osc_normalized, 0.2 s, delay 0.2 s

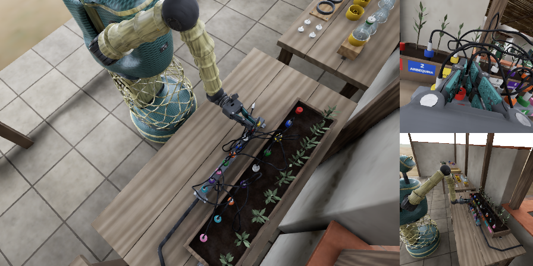R 791 -108 106, 98 -19 2, -19 -98 0, 11. Camera 931 -605 1100, -28 30 -91, 81 59 -5

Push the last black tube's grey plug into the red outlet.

[0.001, 0.000, -0.043, 0.008, 0.019, 0.000, 1.00]
